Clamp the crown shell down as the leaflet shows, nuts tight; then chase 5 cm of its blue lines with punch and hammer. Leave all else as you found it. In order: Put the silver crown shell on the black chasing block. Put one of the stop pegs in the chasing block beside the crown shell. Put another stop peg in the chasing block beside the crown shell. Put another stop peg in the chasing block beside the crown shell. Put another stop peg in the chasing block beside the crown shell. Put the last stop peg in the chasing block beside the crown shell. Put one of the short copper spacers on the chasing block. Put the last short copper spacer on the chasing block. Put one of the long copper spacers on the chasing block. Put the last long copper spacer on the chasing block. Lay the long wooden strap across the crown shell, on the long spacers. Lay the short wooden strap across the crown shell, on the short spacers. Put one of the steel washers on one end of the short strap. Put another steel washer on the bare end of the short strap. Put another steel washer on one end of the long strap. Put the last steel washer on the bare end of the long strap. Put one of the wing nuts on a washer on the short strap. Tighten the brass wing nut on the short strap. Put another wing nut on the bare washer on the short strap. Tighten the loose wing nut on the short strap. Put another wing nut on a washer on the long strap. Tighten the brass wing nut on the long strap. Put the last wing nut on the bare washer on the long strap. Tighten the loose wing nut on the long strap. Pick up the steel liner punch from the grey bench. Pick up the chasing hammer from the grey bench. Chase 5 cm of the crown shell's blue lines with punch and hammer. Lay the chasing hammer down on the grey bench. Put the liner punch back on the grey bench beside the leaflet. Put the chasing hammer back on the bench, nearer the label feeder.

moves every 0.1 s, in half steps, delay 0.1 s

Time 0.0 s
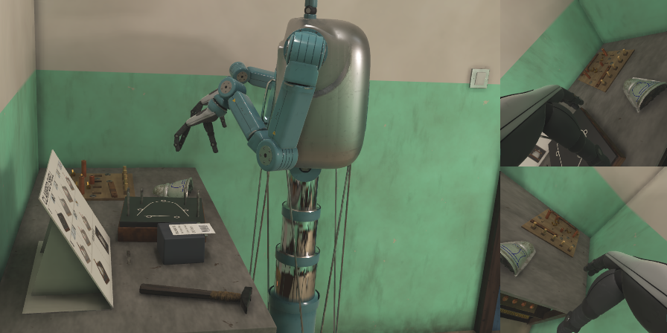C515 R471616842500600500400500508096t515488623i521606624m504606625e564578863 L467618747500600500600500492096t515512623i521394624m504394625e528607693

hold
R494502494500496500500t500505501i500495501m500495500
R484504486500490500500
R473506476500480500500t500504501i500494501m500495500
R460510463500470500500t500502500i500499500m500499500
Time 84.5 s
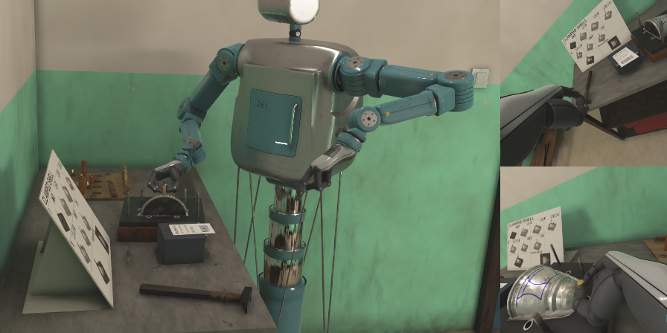C515 R445651725513556418401499483000t517535606i518558608m506540564e455606837 L555619639500600500583500555000t533422595i529390621m505460564e642551674

hold
R500502500
R500504500
R498506499498500499500e499502497
R498506499e499500497
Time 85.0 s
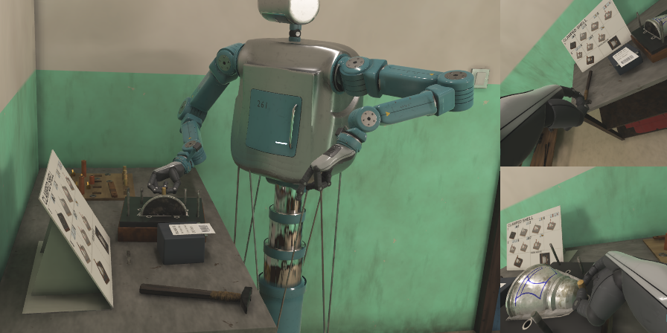C515 R444652725513556418401499484000t517535606i518558608m506540564e456606837 L555619639500600500583500555000t533422595i529390621m505460564e642551674

R500506500e501502498
Re503502499
R500504500
R500504500
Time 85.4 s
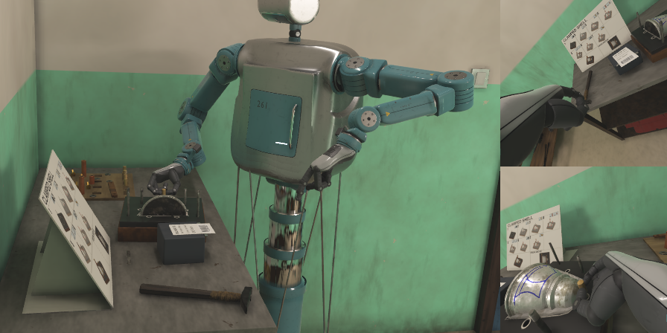C515 R444653725513555418401499484000t517535606i518558608m506540564e456606837 L555619639500600500583500555000t533422595i529390621m505460564e642551674

R500506500
R500508500
R500510500
R500510500
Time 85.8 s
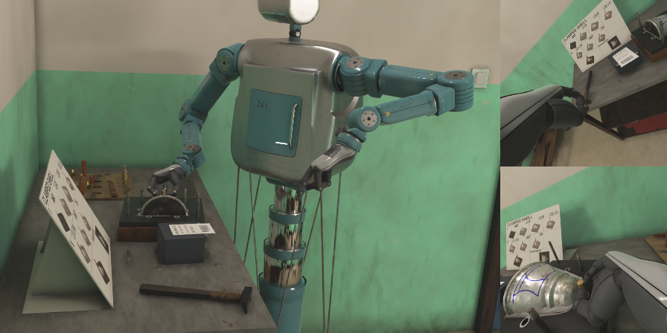C515 R444654725513555418401499484000t517535606i518558608m506540564e456607837 L555619639500600500583500555000t533422595i529390621m505460564e642551674

R500510500
R500510500
R500508500
hold
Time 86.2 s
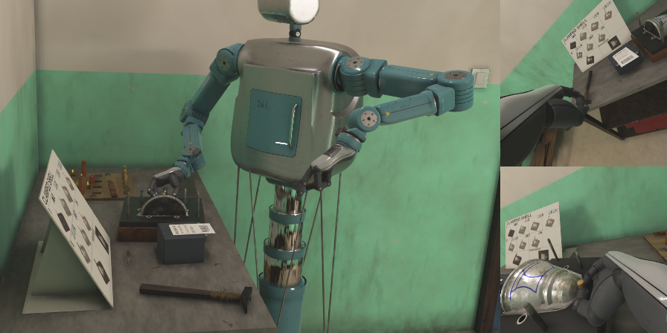C515 R444656725513555418401499484000t517535606i518558608m506540564e458608836 L555619639500600500583500555000t533422595i529390621m505460564e642551674

hold
Rt500502499i500499499
Rt499500500i500499500
Rt500499500i500501500
Rt500498500i500502500
Rt500497501i500503500
Rt500497500i500503500
Rt500496501i499505500m500501504
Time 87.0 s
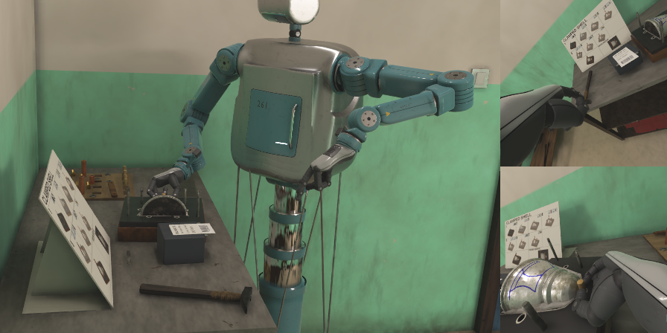C515 R444656725513555418401499484002t517533606i518561608m506540564e458608836 L555619639500600500583500555000t533422595i529390621m505460564e642551674

Rt500497500m501501505
Rm501503508
Rt500499500m500502507
Rm500502506
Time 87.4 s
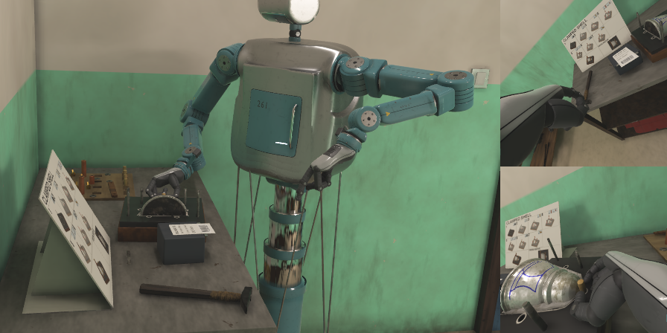C515 R444656725513555418401499484008t517530606i518565608m506541568e458608836 L555619639500600500583500555000t533422595i529390621m505460564e642551674

Rm500503506
Rm500503505
Rm500503504
R498502499500500500500
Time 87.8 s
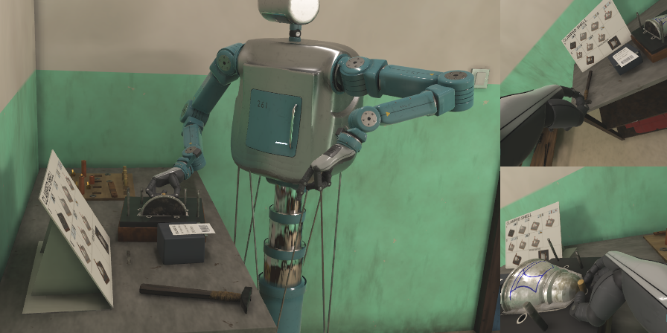C515 R445656725513555418401499484011t517529606i517566608m506544577e458608836 L555619639500600500583500555000t533422595i529390621m505460564e642551674

R497500501m500502501
R499484504m499502501
R498464506502500501500m499501500
R493450513509496505500m500499498e456460512
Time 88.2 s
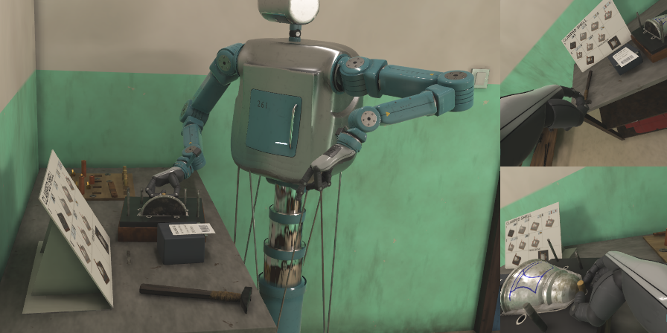C515 R444655725513556418401499484012t517529606i517566608m506547579e457607837 L555619639500600500583500555000t533422595i529390621m505460564e642551674

R487448519516490508500m500498497
R483462524524486510500
R483478524530484512500
R481486525531484513500m500499499
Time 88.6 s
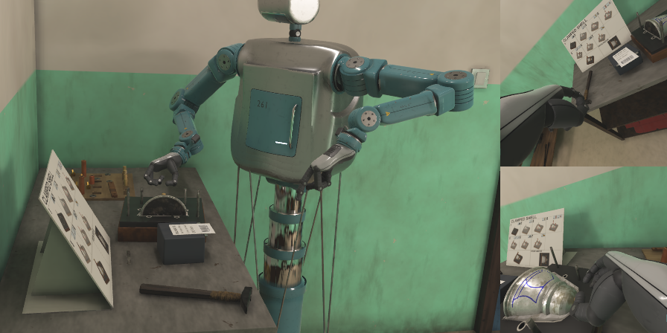C515 R442646729514565425403496478011t517529606i518566608m506545576e447597839 L555619639500600500583500555000t533422595i529390621m505460564e642551674

R481488525531484513500m500499499
R481488525531486513500
R483490526531484513500m500499499
R483490526530484512500
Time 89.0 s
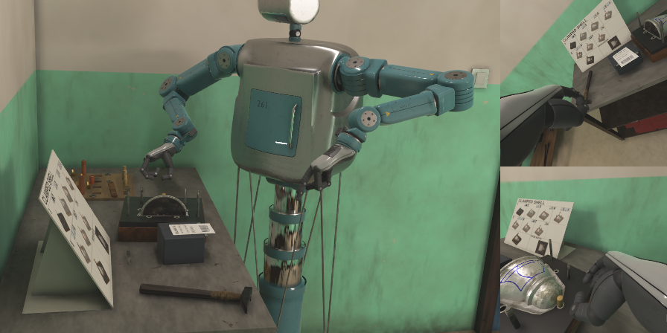C515 R438643735514582444406493466011t517529606i517566608m506544575e438586839 L555619639500600500583500555000t533422595i529390621m505460564e642551674

R481490525530484512500
R481488523531484513500
R481488523531486513500
R483490524531486513500
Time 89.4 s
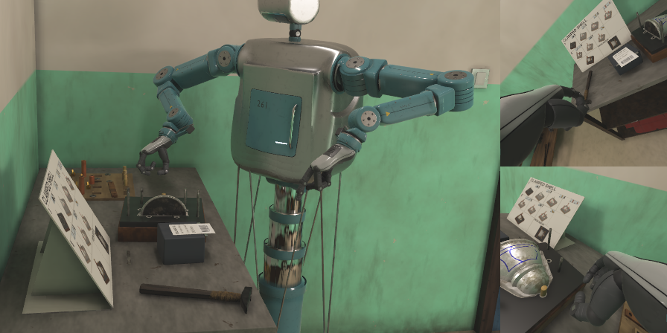C515 R434642741511593465412493453010t517529606i517566608m506543574e433578838 L555619639500600500583500555000t533422595i529390621m505460564e642551674

R483490524531484513500
R483492524530484512500
R484492522528486512500
R488494517523490508500
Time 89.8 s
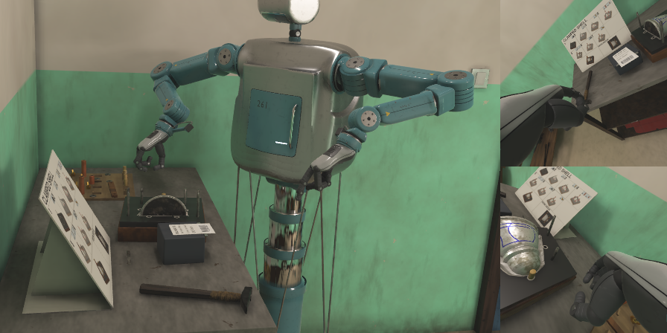C515 R430640746505599485417496444010t517529606i517566608m506543574e430575837 L555619639500600500583500555000t533422595i529390621m505460564e642551674

R492496510515494505500
R496498505
hold
hold
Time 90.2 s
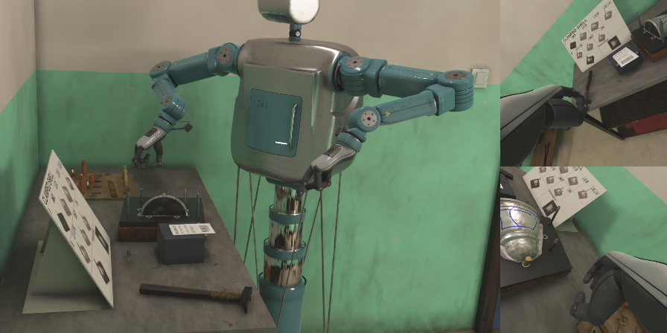C515 R428639750500600499422500438010t517529606i517566608m506543574e429574836 L555619639500600500583500555000t533422595i529390621m505460564e642551674

hold
Rt500499501i499501502
Rt501493509i498509511
Rt501479517i497524517
Rt500470516i497531512
Rt498469507i500525504
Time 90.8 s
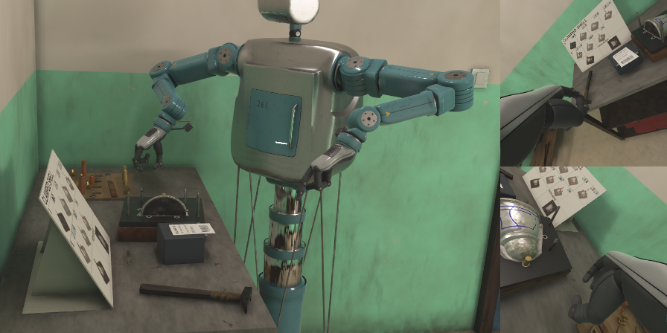C515 R428639750500600499421500438025t518520616i515578621m506543574e429574836 L555619639500600500583500555000t533422595i529390621m505460564e642551674

Ri502514499
Rt498489498i502506499
hold
Ri500502499
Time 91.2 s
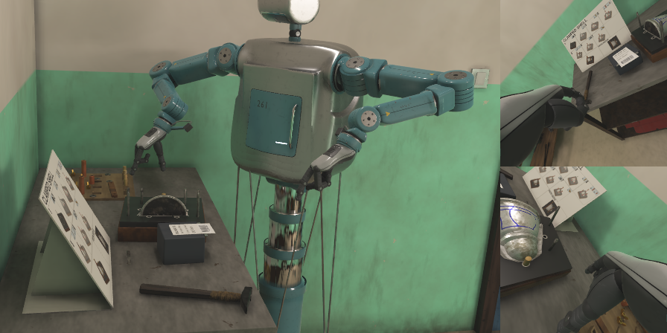C515 R428639750500600499421500438070t516489623i516604624m506543574e429574836 L555619639500600500583500555000t533422595i529390621m505460564e642551674

hold
R495502509t500505501i500495501
R485506524502504501500t500511502i500491501
R472512545502510501500t500513501i500490500
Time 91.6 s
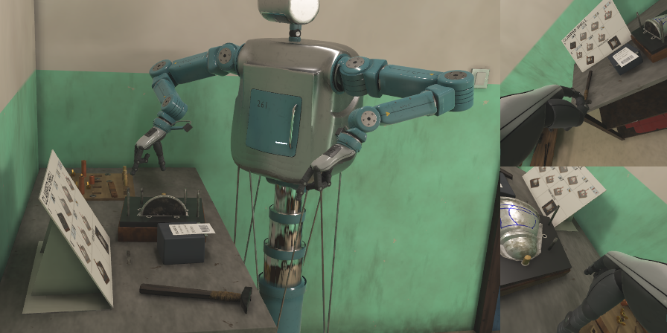C515 R427639752500600500421500438065t515491624i516598626m506543574e429573836 L555619639500600500583500555000t533422595i529390621m505460564e642551674

R459518562500514500500t500513500
R452524576500516500500t500510500i500498498
R449524584500518500500t499511500i499495499
R447524585500520500500t499511500i499490500
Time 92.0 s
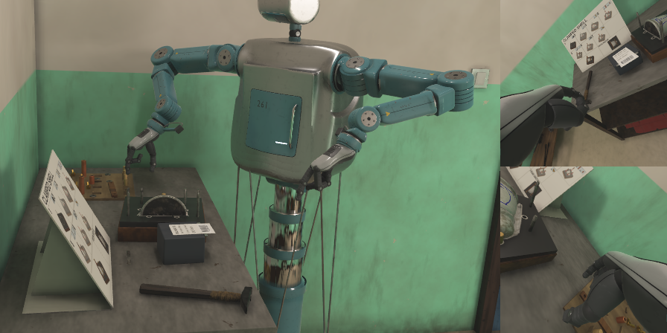C515 R418643765500600500415500447045t516506625i516589626m506543574e430562842 L555619639500600500583500555000t533422595i529390621m505460564e642551674

R445524585500520500500t500510500i500489500
R448526583502518501500t500509500i500489500
R451528580502516501500t500509500i500488500
R462532561500514500500t500509500i500489500
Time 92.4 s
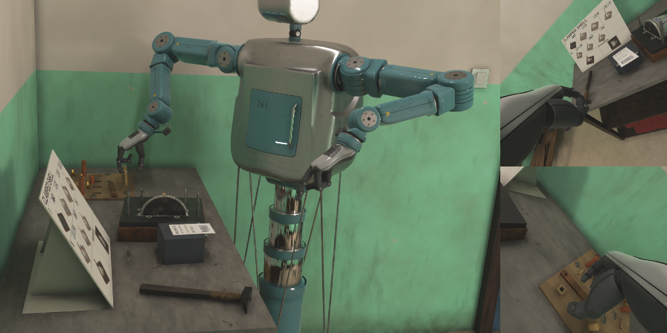C515 R407649783500600500409500459026t515519625i515576626m506543574e431549844 L555619639500600500583500555000t533422595i529390621m505460564e642551674

R479536535500508500500t500503500i500494500
R493530514t500504500i500497500
Rt500503499i500495499
Rt500502500i500499500
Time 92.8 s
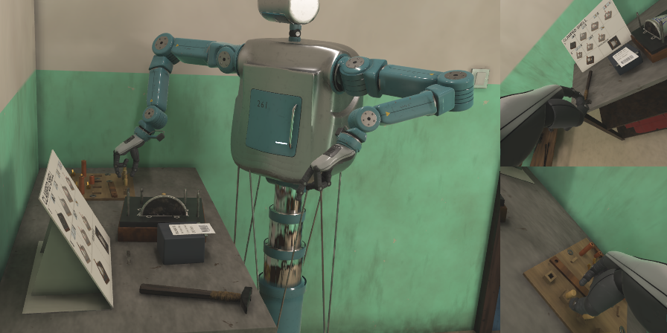C515 R403655790500600500407500464015t515525625i515568626m506543574e431550844 L555619639500600500583500555000t533422595i529390621m505460564e642551674

hold
Ri500501500
R500502500t500503500i500496500
R499512497t500506500i500494500
R499522497500502500500t500506500i500494500
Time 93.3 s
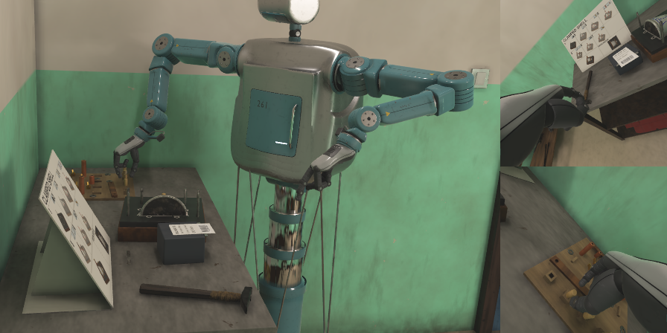C515 R403655790500600501407500464013t515527625i515566626m506543574e431550844 L555619639500600500583500555000t533422595i529390621m505460564e642551674

R498524499t500506500i500494500
R500520500t500505500i501494500
R500512500t500505500i501494500
R501506498498500499500t500502499i500497499
